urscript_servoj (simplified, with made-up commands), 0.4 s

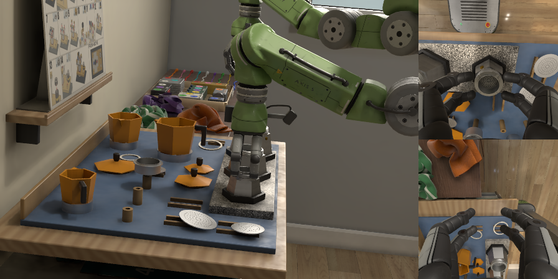R joints 35 -18 92 42 113 156 -102, 418 -431 1021, 0 1 -100, -100 -1 0, 45, tips 19 -30 147, 18 31 146, -18 30 147, -18 -30 146. L joints -9 -41 69 82 124 144 43, 376 145 910, -1 -1 -100, 0 100 -1, 45, tips 18 31 131, 18 -30 131, -18 -29 130, -18 31 131. Torso joints 760. Base. Camera 343 1445 1329, 8 -96 -26, -99 -10 8
right: servoj([0.6089, -0.3145, 1.5992, 0.7332, 1.9778, 2.7226, -1.7880])
right: rq_move(164)
right: set_thumb([0.019, -0.030, 0.147])
right: set_index([0.018, 0.031, 0.146])
right: set_middle([-0.018, 0.030, 0.147])
right: set_ring([-0.018, -0.030, 0.146])
left: servoj([-0.1606, -0.7115, 1.2073, 1.4359, 2.1605, 2.5165, 0.7421])
left: rq_move(164)
left: set_thumb([0.018, 0.031, 0.131])
left: set_index([0.018, -0.030, 0.131])
left: set_middle([-0.018, -0.029, 0.130])
left: set_ring([-0.018, 0.031, 0.131])
set_torso([0.760])
set_base([0.000, 0.000, 0.0000])

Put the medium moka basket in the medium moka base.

right: set_index([0.018, 0.030, 0.146])
right: set_middle([-0.018, 0.031, 0.147])
left: servoj([-0.1618, -0.7112, 1.2647, 1.4009, 2.1236, 2.5647, 0.7062])
left: rq_move(146)
left: set_thumb([0.018, 0.034, 0.133])
left: set_index([0.018, -0.035, 0.136])
left: set_middle([-0.018, -0.036, 0.135])
left: set_ring([-0.018, 0.036, 0.136])
set_base([0.000, 0.000, 0.0001])
